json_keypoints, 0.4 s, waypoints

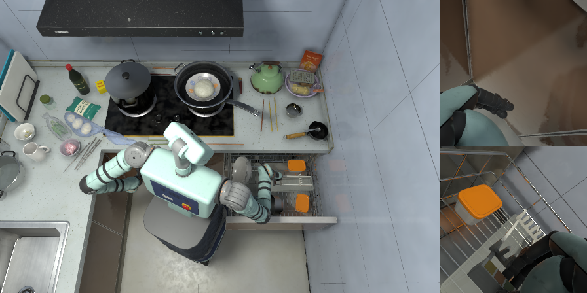R 406 -375 622, -2 4 -100, 48 -87 -5, 8, tips 12 27 104, 18 48 105, 3 47 106. L 96 347 638, 71 -46 -54, -2 -77 63, 81, tips 13 10 103, 18 -89 104, 3 -89 105. Base. Camera -290 -319 2390, 38 18 -91, 43 -90 0
{"right": {"points": [408.4, -380.1, 741.4, 399.0, -362.5, 622.3, 412.7, -387.2, 620.9], "thumb": [12.4, 26.8, 104.3], "index": [17.8, 47.9, 104.9], "middle": [3.5, 47.5, 106.2]}, "left": {"points": [11.2, 402.0, 702.0, 95.1, 308.0, 669.6, 97.4, 385.8, 605.8], "thumb": [12.7, 10.3, 103.3], "index": [17.8, -89.0, 104.3], "middle": [3.4, -89.5, 105.3]}, "base": [0.0, 0.0, 0.000]}

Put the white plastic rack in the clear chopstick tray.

{"right": {"points": [409.3, -377.8, 709.1, 403.5, -370.2, 589.1, 413.1, -387.8, 589.2], "thumb": [11.9, 36.9, 101.3], "index": [17.3, 41.2, 102.3], "middle": [3.3, 42.2, 104.0]}, "left": {"points": [10.9, 402.0, 701.8, 94.8, 307.9, 669.5, 97.2, 385.8, 605.8]}, "base": [0.2, 0.0, 0.000]}
